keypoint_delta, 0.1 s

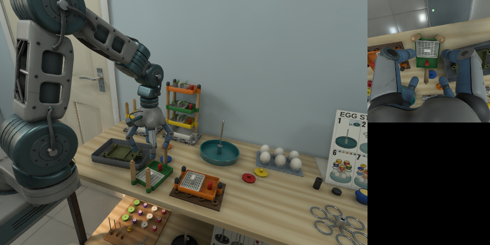R -104 386 610, -1 100 0, -28 0 96, 88, tips 0 -54 158, 53 0 158, 0 53 158, -53 0 158. Base. Camera 529, 2 42 91, 100 -4 0

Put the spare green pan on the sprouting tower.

R508507504513501438491500565t500463500i538500500m500538500r462500500 B500500500
